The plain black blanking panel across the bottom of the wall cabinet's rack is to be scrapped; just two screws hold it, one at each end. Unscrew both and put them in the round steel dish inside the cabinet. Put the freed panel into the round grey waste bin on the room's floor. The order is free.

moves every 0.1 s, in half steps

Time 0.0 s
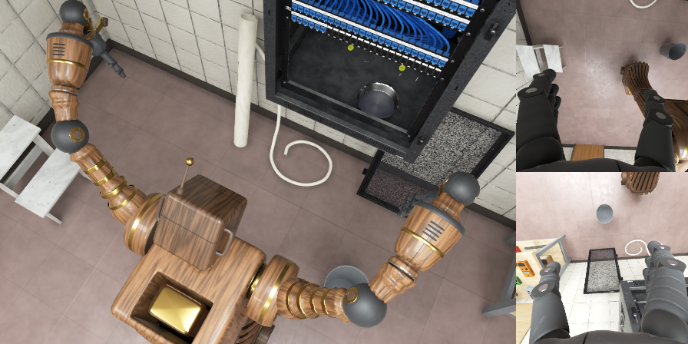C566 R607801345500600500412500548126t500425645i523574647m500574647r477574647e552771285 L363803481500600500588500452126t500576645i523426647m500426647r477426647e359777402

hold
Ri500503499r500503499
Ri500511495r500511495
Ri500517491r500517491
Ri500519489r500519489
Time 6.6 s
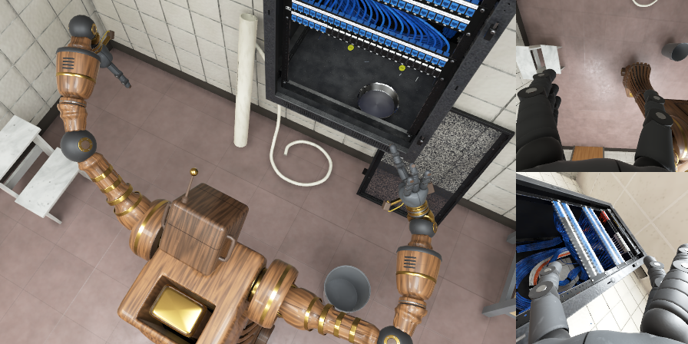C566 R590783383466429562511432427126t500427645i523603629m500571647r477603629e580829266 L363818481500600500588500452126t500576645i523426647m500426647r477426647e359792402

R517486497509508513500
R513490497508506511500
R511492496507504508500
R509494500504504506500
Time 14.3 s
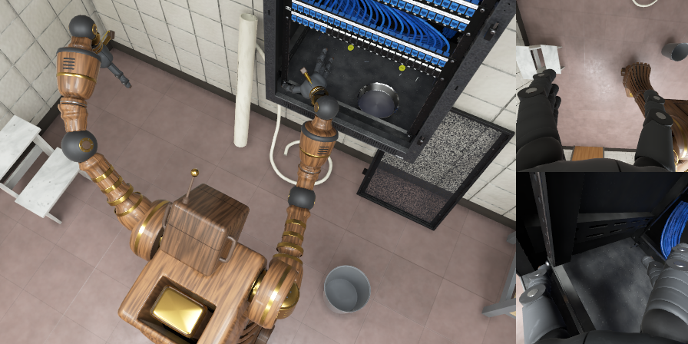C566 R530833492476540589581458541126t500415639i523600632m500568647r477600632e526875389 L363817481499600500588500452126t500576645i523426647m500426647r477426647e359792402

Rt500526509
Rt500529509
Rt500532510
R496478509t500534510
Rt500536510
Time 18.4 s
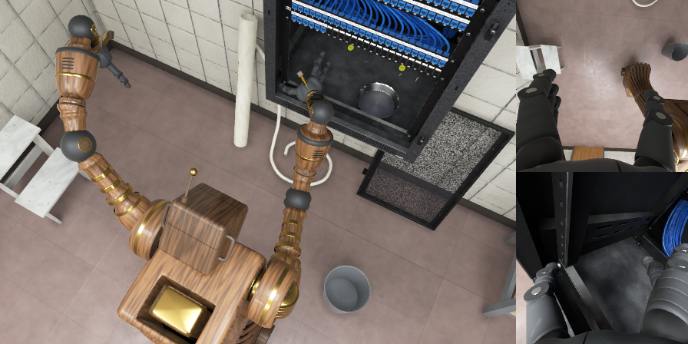C566 R528833489478538590583460538126t500424643i523601631m500568647r477601631e523879389 L363818481500600500588500452126t500576645i523426647m500426647r477426647e359792402

R520488487t500508503
R510476494t500509503
R498474499t500510503
R486482502t500511503
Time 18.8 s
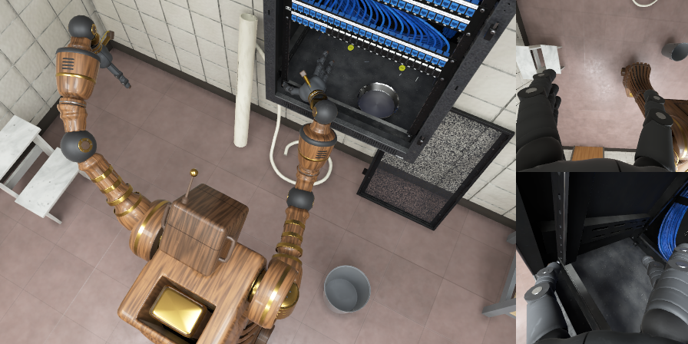C566 R529829487477538590583459538123t500427644i523601630m500568647r477601630e525877389 L363818481500600500588500452126t500576645i523426647m500426647r477426647e359792402

R476494504t500510503
R481508497t500508502
R489518490t500506502
R495514491t500504501
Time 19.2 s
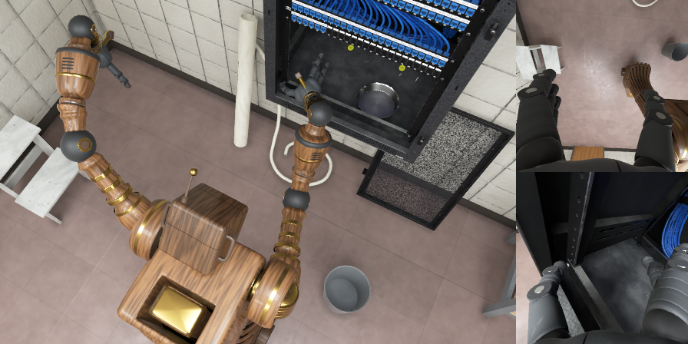C566 R525831486478538590583460538115t500435646i523601630m500568647r477601630e522879389 L363818481500600500588500452126t500576645i523426647m500426647r477426647e359792402

R500504496t500499500
Rt500496499 L501498498
Rt500495499
Rt500496499
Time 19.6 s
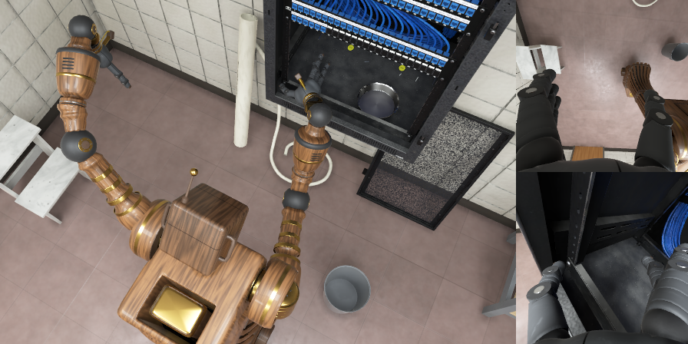C566 R525832486478538590583460538118t500432646i523601630m500568647r477601630e521880389 L363818481500600500588500452126t500576645i523426647m500426647r477426647e359792402

Rt500497499
R501500507
R503500521
R507504521
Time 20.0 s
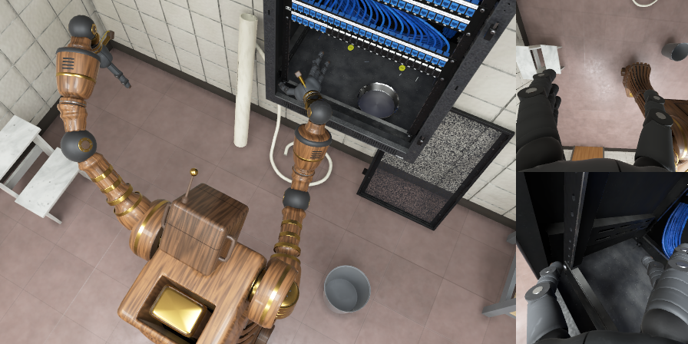C566 R525832489477538590583460538123t500428644i523601630m500568647r477601630e522879389 L363818481500600500588500452126t500576645i523426647m500426647r477426647e359792402

R516510508
R521510497
R523500494t500506502
R519488494t500507503
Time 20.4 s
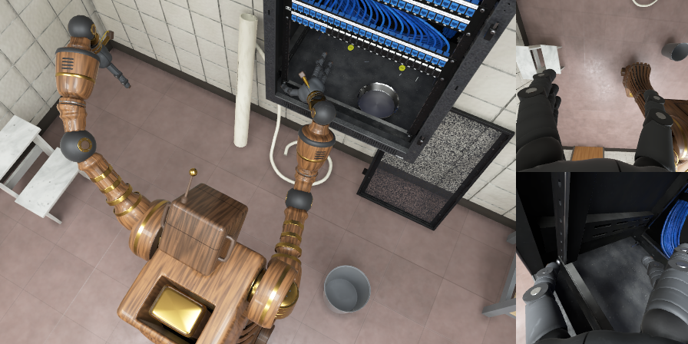C566 R529832488477538590583460538126t500424643i523601630m500568647r477601630e524879388 L363818481500600500588500452126t500576645i523426647m500426647r477426647e359792402

R508478497t500509503
R493480501t500510504
R479488503t500511504
R478504509t500510503
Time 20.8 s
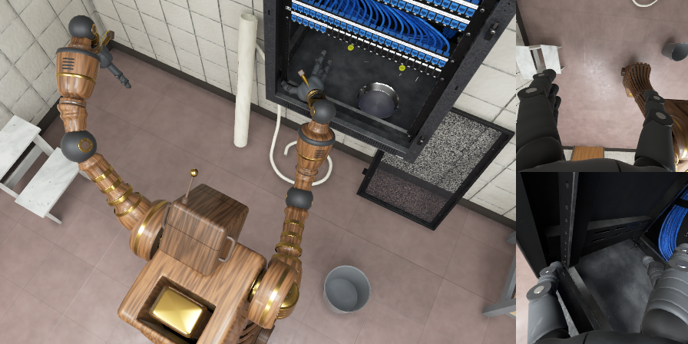C566 R527829488477538590583460538120t500430645i523601630m500568647r477602630e524877389 L363818481500600500588500452126t500576645i523426647m500426647r477426647e359792402

R487518518
R501526516
R517528506
R525518499
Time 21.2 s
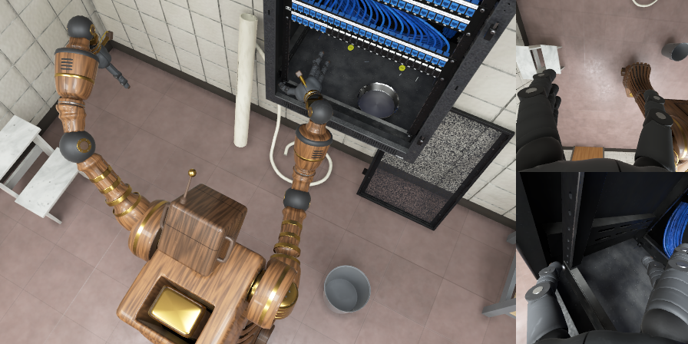C566 R526832489477538589583460539123t500427644i523602630m500568647r477602630e523879389 L362818481500600500588500452126t500576645i523426647m500426647r477426647e359792402

R529502494t500509502
R522488495t500511503
R510478498t500512503
R496482504t500513504
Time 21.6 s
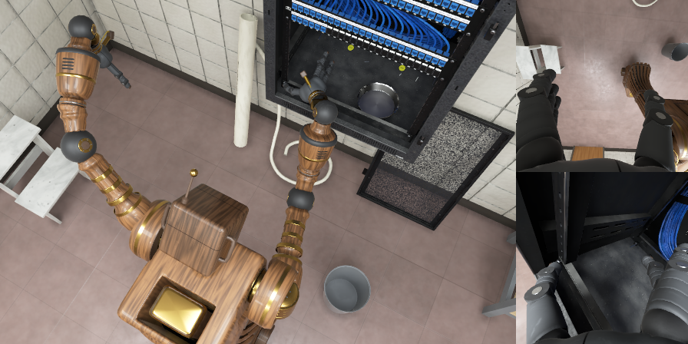C566 R529829487477538590583460538120t500430645i523602630m500568647r477602630e525877388 L363818481500600500588500452126t500576645i523426647m500426647r477426647e359792402

R481492506t500512503
R475506510
R484520519t500504501
R497530519t500501501
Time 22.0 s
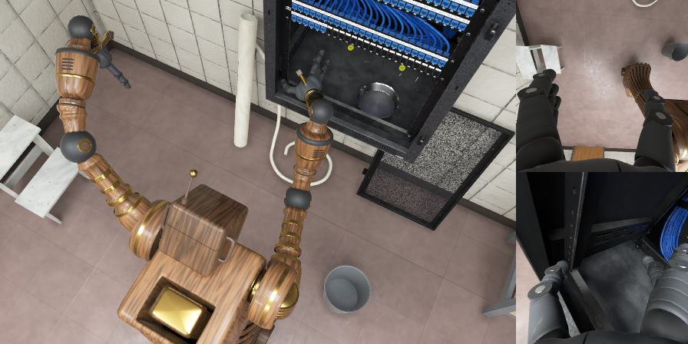C566 R525829488477537590583460538112t500439647i523602630m500568647r477602630e523877389 L362817480500600500588500452126t500576645i523426647m500426647r477426647e359792402

R513534511t500498500
R524532505t500495500
R530526503t500493499
R528518503t500491498
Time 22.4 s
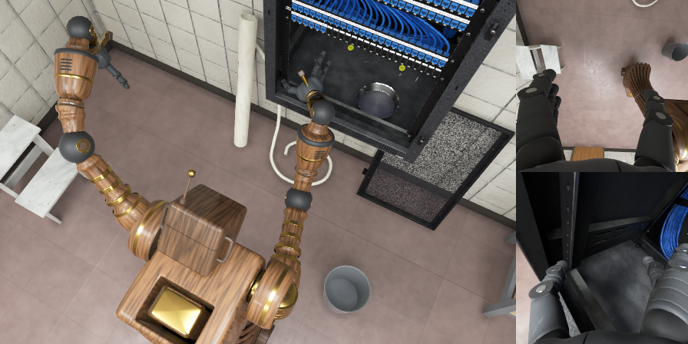C566 R527829488476536590585463537114t500437647i523602630m500568647r477602630e524878389 L362818480500600500588500452126t500576645i523426647m500426647r477426647e359792402

R521506502t500491498
R509502500t500492497
R492504498t500494498
R483510503t500495498
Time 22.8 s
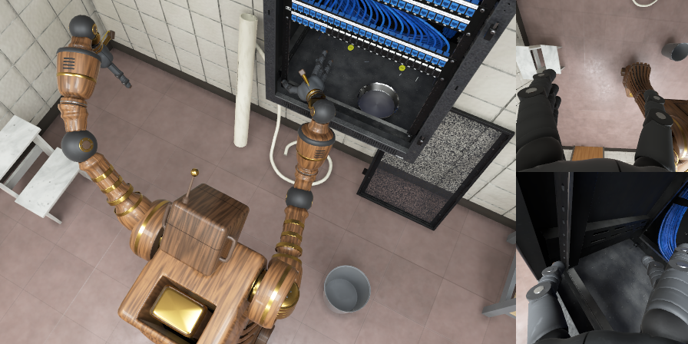C566 R527829488477537590584461537119t500431645i523602630m500568647r477602630e524877389 L363817481499600500588501452126t500576645i523426647m500426647r477426647e359792402

R484520514t500494498
R495526515
R511522505
R523512494t500502500
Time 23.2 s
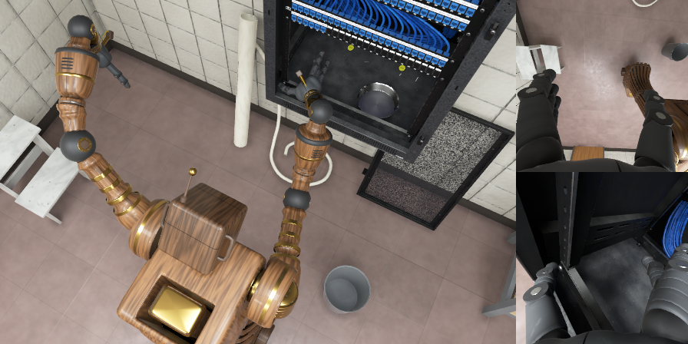C566 R527833490478538590583460538126t500424643i523602630m500568647r477602630e523879389 L362818481500600500588500452126t500576645i523426647m500426647r477426647e359792402

R524496487t500504501
R517482488t500507502
R503474495t500508503
R488478501t500509503
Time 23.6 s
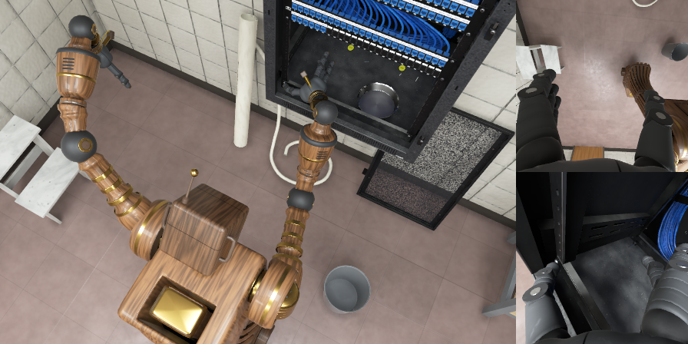C566 R529830487477538590583459538125t500426643i523602630m500568647r477602630e525878388 L363818481500600500588500452126t500576645i523426647m500426647r477426647e359792402

R476488504t500509503
R476504508t500508503
R487518513
R503524513t500505502
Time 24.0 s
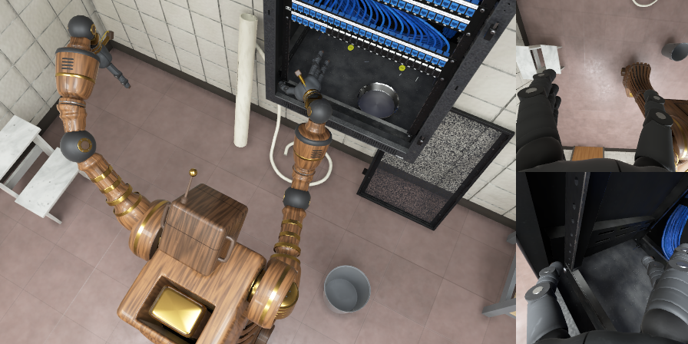C566 R525831489477538590583460538121t500429644i523602630m500568647r477602630e522878389 L362818481500600500588500452126t500576645i523426647m500426647r477426647e359792402

R515522505
R523514498t500507502
R527500495
R521486495t500510503
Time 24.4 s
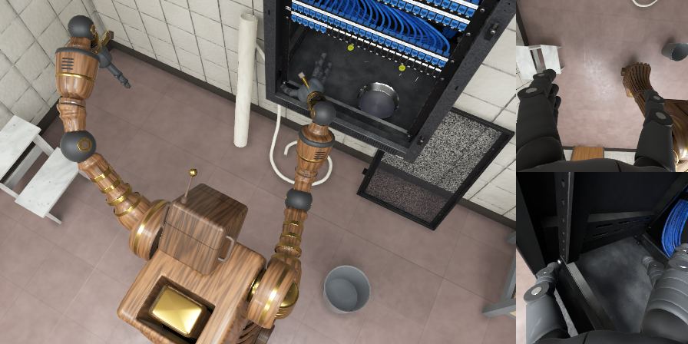C566 R528832488477538589583460539125t500426643i523602630m500568647r477602630e524880388 L362818481500600500588500452126t500576645i523426647m500426647r477426647e359792402

R510476498
R495478502t500512504
R480490504t500512504
R477504502t500510503
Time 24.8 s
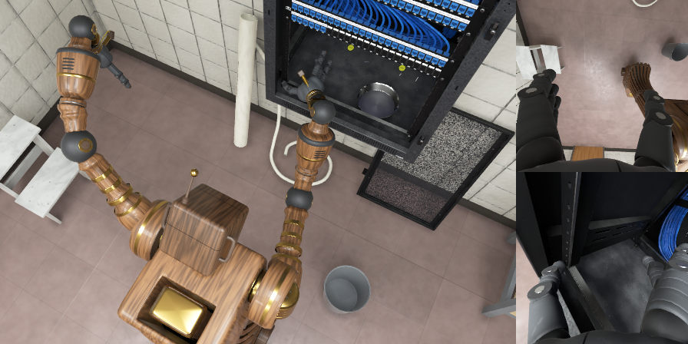C566 R527829487477538590583460538116t500434646i523602630m500568647r477602630e524877389 L363818481500600500588500452126t500576645i523426647m500426647r477426647e359792402

R483516494t500506502
R490520493t500502501
Rt500499500
R503502499t500498499
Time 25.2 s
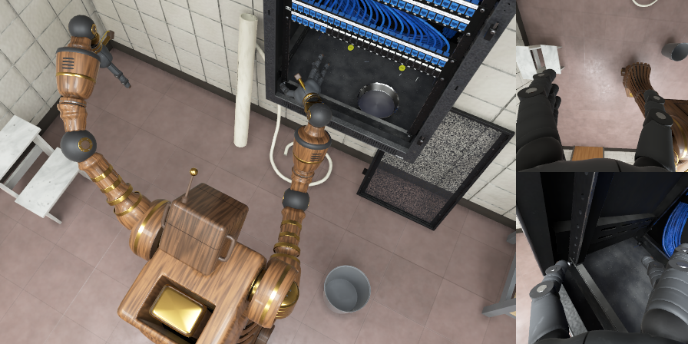C566 R525832486477538590583460538114t500436647i523602630m500568647r477602630e521880389 L363818481500600500588500452126t500576645i523426647m500426647r477426647e359792402

Rt500497499
Rt500497499
R498498499t500496499
Rt500496499
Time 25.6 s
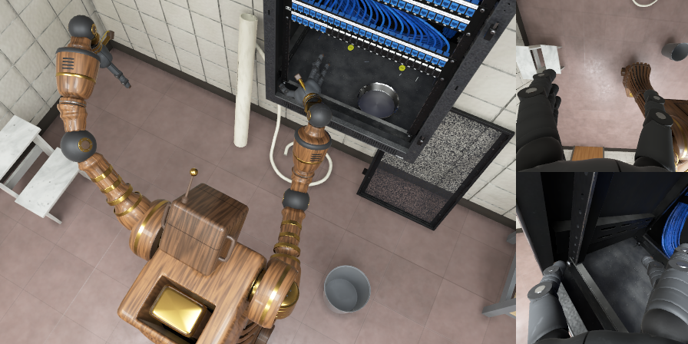C566 R525831486478538590583460538118t500433646i523602630m500568647r477602630e521880389 L363818481500600500588500452126t500576645i523426647m500426647r477426647e359792402

R498498499t500497499
R498498499t500498499
hold
hold
R502500514
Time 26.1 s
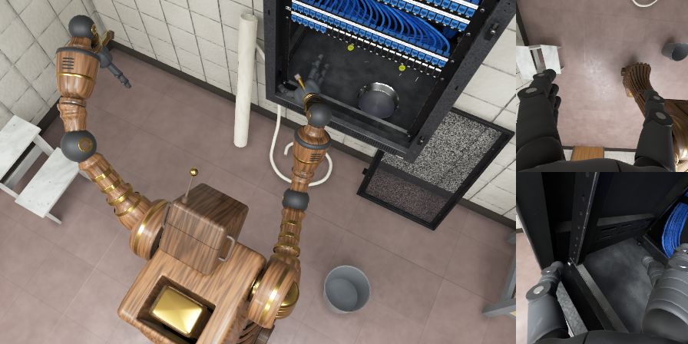C566 R525831486478538590583460538120t500431645i523602630m500568647r477602630e521880389 L363818481500600500588500452126t500576645i523426647m500426647r477426647e359792402

R505502527
R510508516
R518512500
R523506494
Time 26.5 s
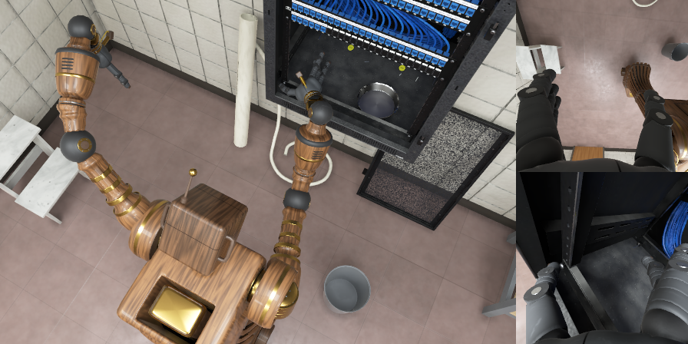C566 R527833488477538590583460538125t500426643i523602630m500568647r477602630e522879389 L362818481500600500588500452126t500576645i523426647m500426647r477426647e359792402

R524492492t500505502
R513480495t500507502
R501478498t500509503
R486486502t500510503
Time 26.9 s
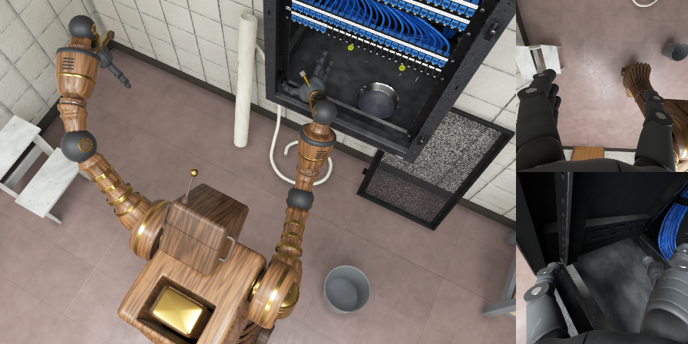C566 R528829487477538590583460538123t500428644i523602630m500568647r477602630e525877389 L363818481500600500588500452126t500576645i523426647m500426647r477426647e359792402

R478496505t500509503
R483512512t500507502
R492522516
R509526509t500504501
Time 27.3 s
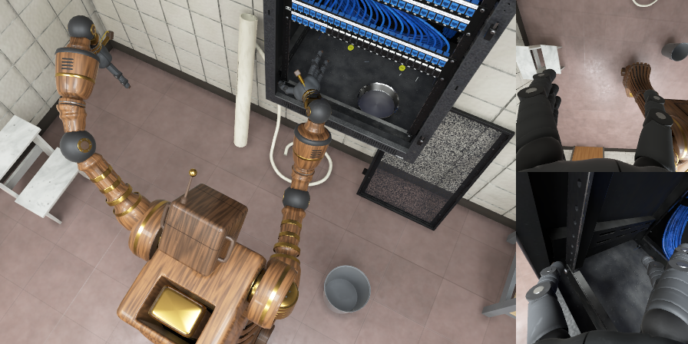C566 R524831489477538590583460538120t500431645i523602630m500568647r477602630e522878389 L362818481500600500588500452126t500576645i523426647m500426647r477426647e359792402

R522522500
R529508494
R529492492
R516480495
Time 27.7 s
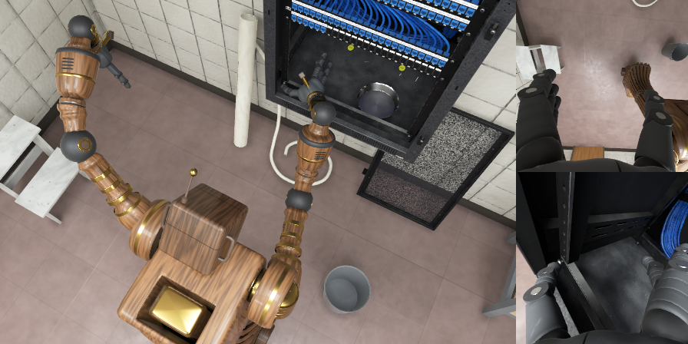C566 R528831487477538590583460538124t500426643i523602630m500568647r477602630e524879388 L363818481500600500588500452126t500576645i523426647m500426647r477426647e359792402

R503478499t500511504
R487486503
R477496506t500510503
R482512514
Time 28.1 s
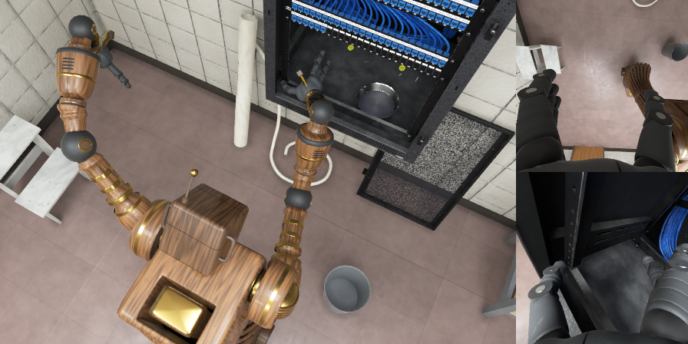C566 R526828487477538590583460538115t500435647i523602630m500568647r477602630e523877389 L363818481500600500588500452126t500576645i523426647m500426647r477426647e359792402

R494524517t500503501
R509528509t500501500
R524528501t500499500
R534516494t500501500
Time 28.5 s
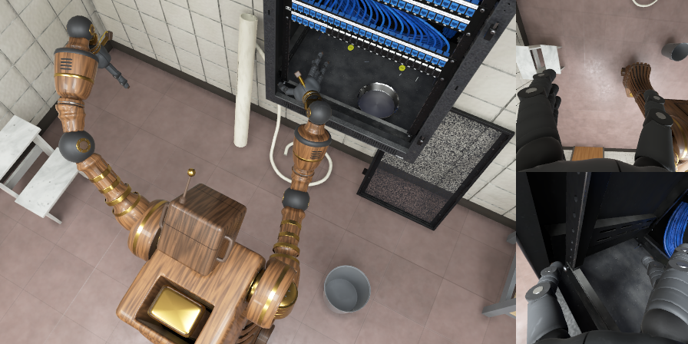C566 R525832488477538590584461538122t500428644i523602630m500568647r477602630e522879389 L362818481500600500588500452126t500576645i523426647m500426647r477426647e359792402

R533498492t500504501
R521482495
R503476499t500509503
R486484502t500510503
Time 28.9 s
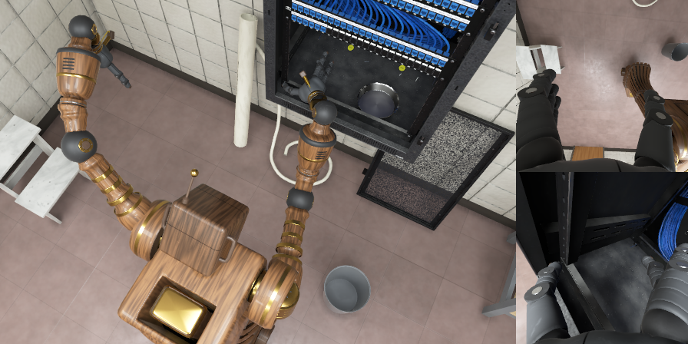C566 R528829487477538590583460538121t500429645i523602630m500568647r477602630e525877389 L363817481499600500588500452126t500576645i523426647m500426647r477426647e359792402

R477496506t500509503
R482512514
R494524517t500504501
R509528509t500503501
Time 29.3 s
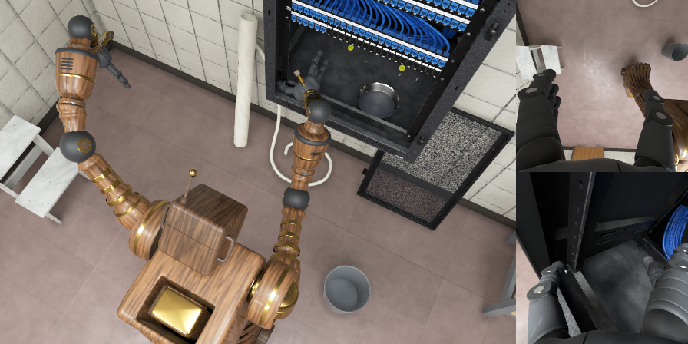C566 R524831489477538590583460538119t500431645i523602630m500568647r477602630e522878389 L362818481500600500588500452126t500576645i523426647m500426647r477426647e359792402

R523522498t500504501
R530508493t500505501
R531492491
R519478494
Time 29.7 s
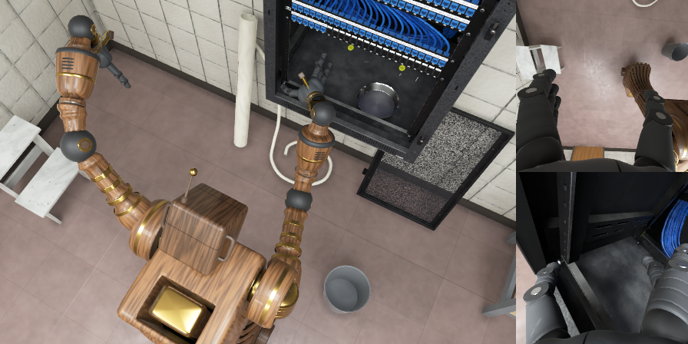C566 R528831487477538590583460538125t500426643i523602630m500568647r477602630e524880388 L363818481500600500588500452126t500576645i523426647m500426647r477426647e359792402

R504476497t500511503
R487486503t500511503
R476498508t500510503
R480512513t500506502
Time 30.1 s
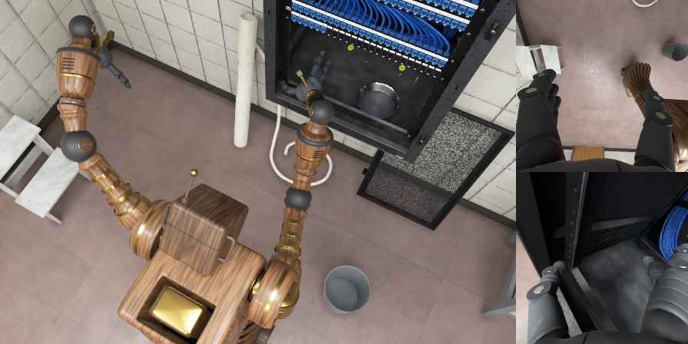C566 R525829487477538590583460538115t500435646i523602630m500568647r477602630e523877389 L363818481500600500588500452126t500576645i523426647m500426647r477426647e359792402

R492522516t500503501
R511528510t500501501
R526526502t500501501
R534512494t500503501
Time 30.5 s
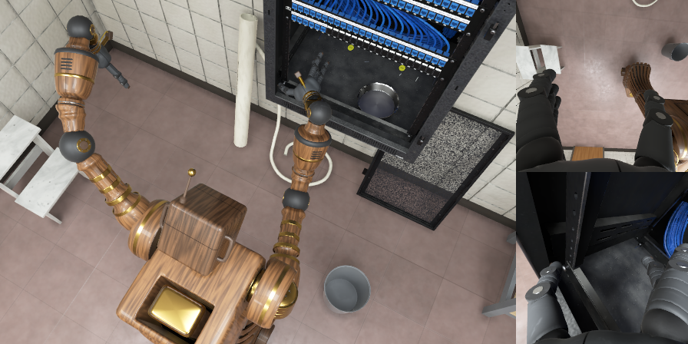C566 R526833488477538590584461538123t500427644i523602630m500568647r477602630e522880389 L362818481500600500588500452126t500576645i523426647m500426647r477426647e359792402

R531496491
R519480494
R503474499t500511503
R487484503t500511503
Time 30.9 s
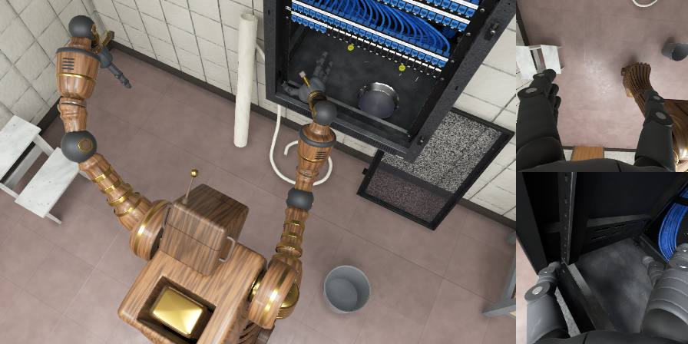C566 R528829486477538590583460538123t500428644i523602630m500568647r477602630e524877389 L363817481500600500588500452126t500576645i523426647m500426647r477426647e359792402

R478498505t500510503
R479512497
R488520488t500503501
Rt500501500
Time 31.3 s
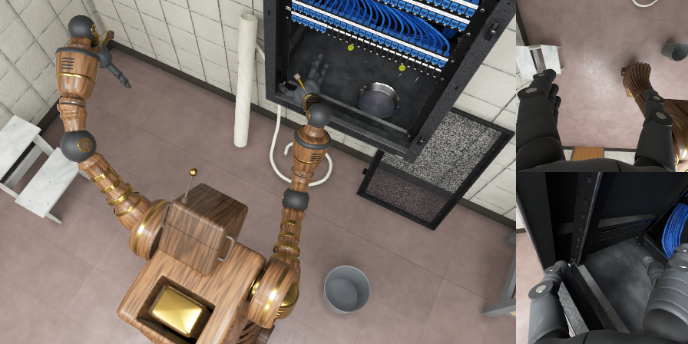C566 R524831485478538590583460538114t500436647i523602630m500568647r477602630e521880389 L363818481500600500588500452126t500576645i523426647m500426647r477426647e359792402

R502504496t500497499
Rt500494498
hold
R497498501
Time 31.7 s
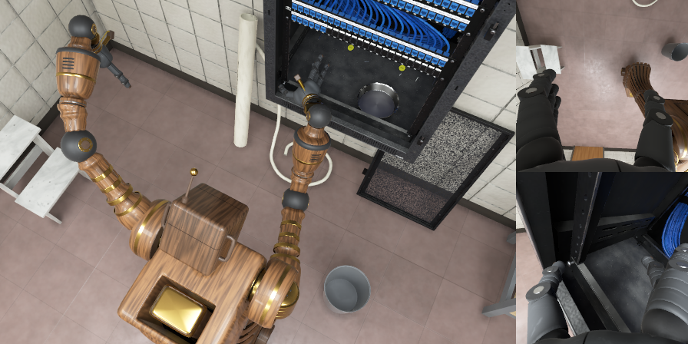C566 R525831485478538590583460538118t500433646i523602630m500568647r477602630e521881389 L363818481500600500588500452126t500576645i523426647m500426647r477426647e359792402

R499500515
R505504527
R513508515t500499500
R519510498
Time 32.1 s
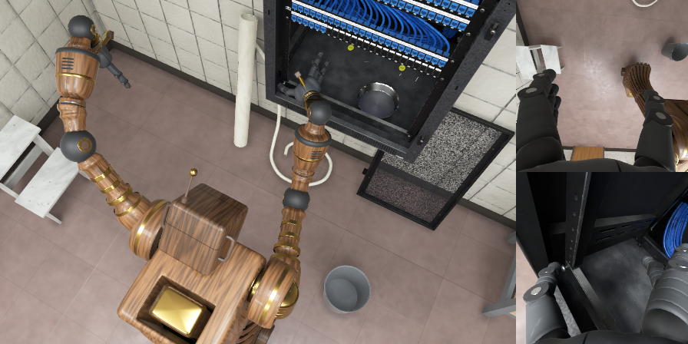C566 R525832488477538590583460538124t500427644i523602630m500568647r477602630e522879389 L362818481500600500588500452126t500576645i523426647m500426647r477426647e359792402

R524504492
R522492491t500505502
R512480495t500507502
R501476498t500508503
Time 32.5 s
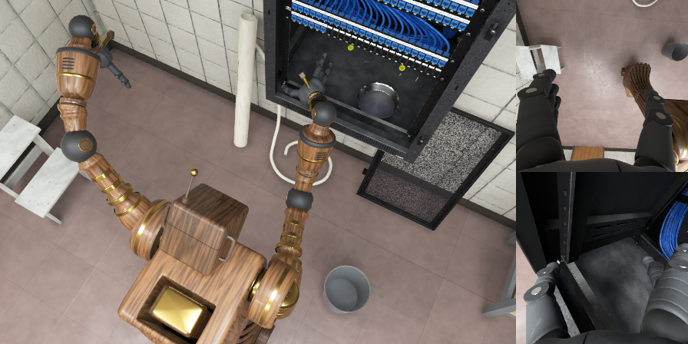C566 R528830487477538590583460538125t500426643i523602630m500568647r477602630e524879388 L363818481500600500588500452126t500576645i523426647m500426647r477426647e359792402

R486484502t500509503
R478496505t500508503
R481510511t500506502
R493520514t500505501
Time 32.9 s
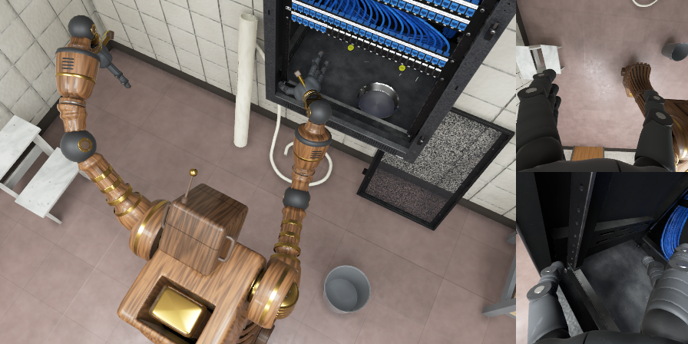C566 R524830488477538590583460538120t500431645i523602630m500568647r477602630e522878389 L363818481500600500588500452126t500576645i523426647m500426647r477426647e359792402

R510524507t500504501
R521520499
R528508494
R526492493
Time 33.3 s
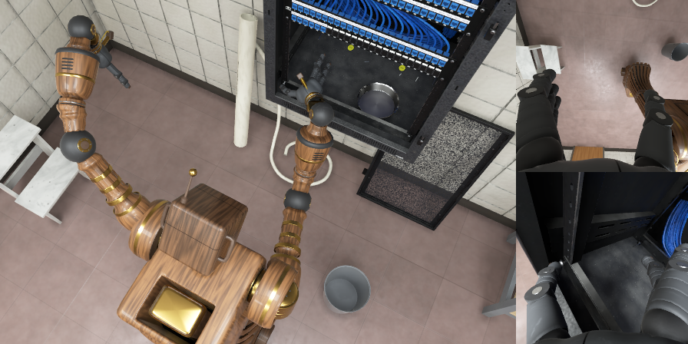C566 R527832487477538590583460538123t500427644i523602630m500568647r477602630e523880388 L362818481500600500588500452126t500576645i523426647m500426647r477426647e359792402

R515480496t500508502
R502478501t500509503
R487484503t500510503
R479496505
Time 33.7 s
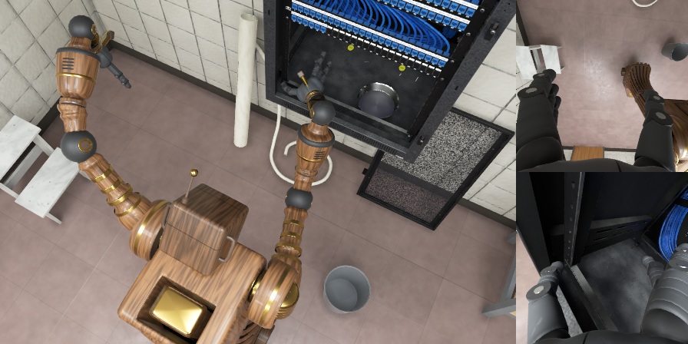C566 R526829486477538590583460538118t500432646i523602630m500568647r477602630e524877389 L363818481500600500588500452126t500576645i523426647m500426647r477426647e359792402

R483510512
R492522516
R508526511t500503501
R524524501t500503501
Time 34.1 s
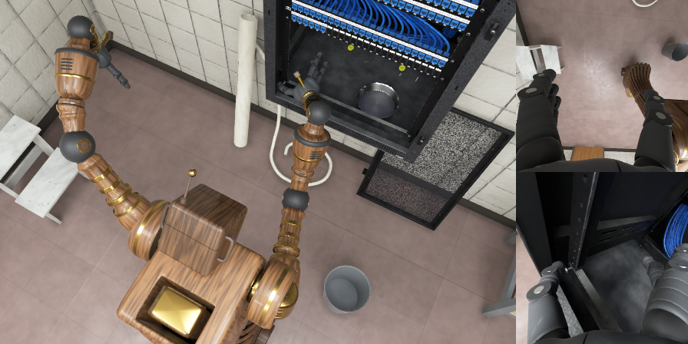C566 R524832488477538590583460538120t500431645i523602630m500568647r477602630e521879389 L362818481500600500588500452126t500576645i523426647m500426647r477426647e359792402

R531512495t500503501
R528494494
R515480496t500508502
R503478499t500509502
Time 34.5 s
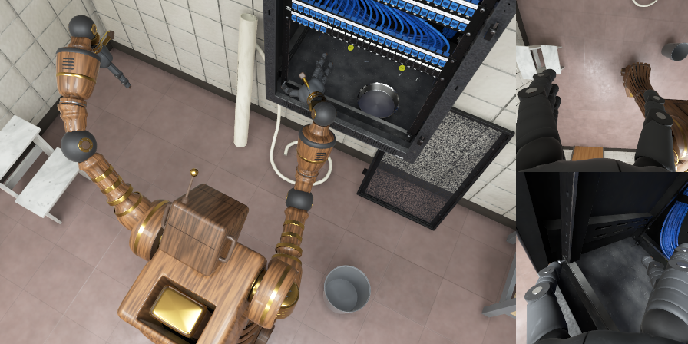C566 R528830486477538590583460538123t500428644i523602630m500568647r477602630e524879388 L363818481500600500588500452126t500576645i523426647m500426647r477426647e359792402

R487484503t500510502
R479496507
R483510512
R493522514
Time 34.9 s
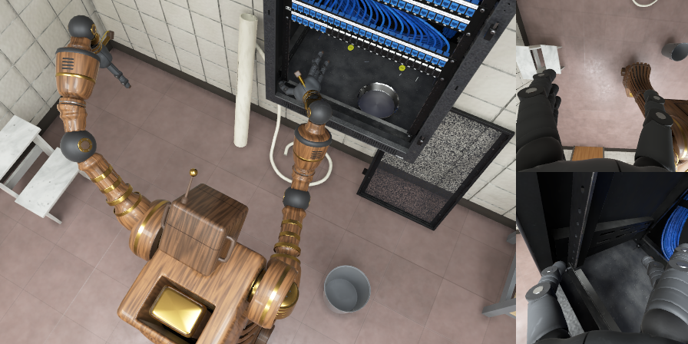C566 R524829487477538590583460538117t500434645i523602630m500568647r477602630e522878389 L363818481500600500588500452126t500576645i523426647m500426647r477426647e359792402

R509526509t500502501
R521524502
R529510496t500504502
R528494494
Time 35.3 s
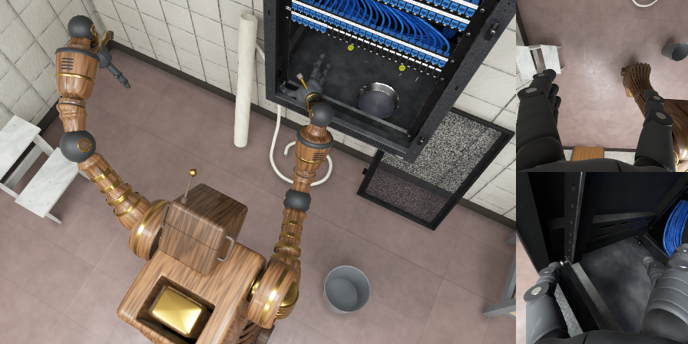C566 R527832487477538590583460538123t500427644i523602630m500568647r477602630e523880388 L362818481500600500588500452126t500576645i523426647m500426647r477426647e359792402

R515482496
R502478501t500509503
R487484503
R478494505t500509503
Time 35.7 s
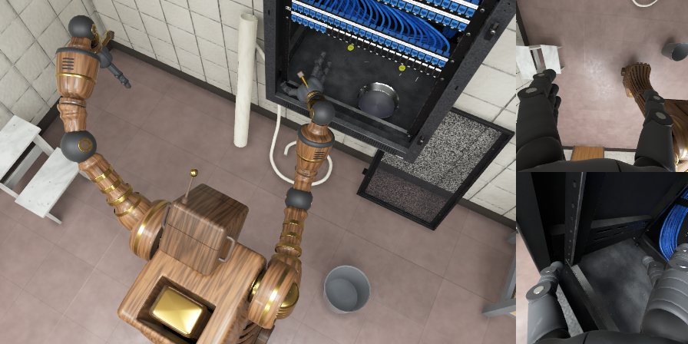C566 R526829486477538590583460538119t500431645i523602630m500568647r477602630e524878389 L363818481500600500588500452126t500576645i523426647m500426647r477426647e359792402

R483510512
R494522517
R511524510t500503501
R522522500
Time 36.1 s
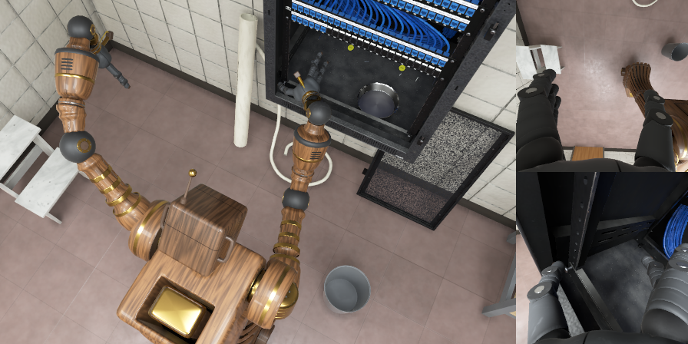C566 R524831487477538590583460538119t500432646i523602630m500568647r477602630e522879389 L362818480500600500588500452126t500576645i523426647m500426647r477426647e359792402

R529514496t500504501
R527496495t500506501
R516482499
R503476499t500509502
